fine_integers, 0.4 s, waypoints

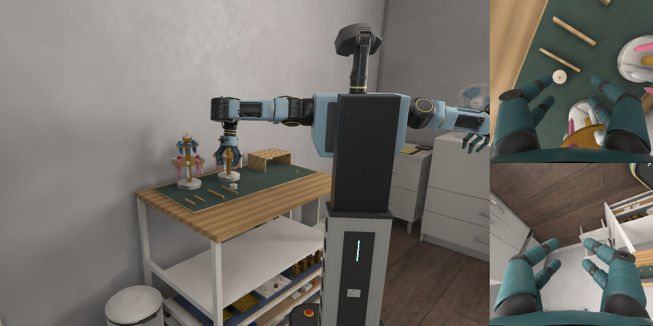R 401 -625 216, 37 18 -91, -45 90 0, 34, tips 18 -25 131, 19 25 131, -19 25 131, -19 -25 131. L 325 529 136, -19 7 -98, 27 96 1, 54, tips 19 35 131, 19 -35 131, -19 -35 131, -19 35 131. Base. Camera -1276 296 606, 96 9 -28, 9 -100 0
40068,-62548,21564,-6247,26512,1300,3383,1850,-2492,13071,1857,2510,13137,-1857,2481,13104,-1857,-2462,13076,32525,52946,13585,-4038,-29104,-584,5394,1861,3520,13097,1857,-3494,13084,-1857,-3480,13099,-1857,3465,13120,0,0,0

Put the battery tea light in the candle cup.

40055,-62548,21565,-6247,26509,1292,3341,1849,-2498,13067,1857,2468,13119,-1857,2500,13075,-1857,-2494,13061,30176,50358,5899,-3603,-28607,-412,5458,1861,3538,13098,1857,-3556,13086,-1857,-3514,13101,-1857,3499,13123,-2,1,-1
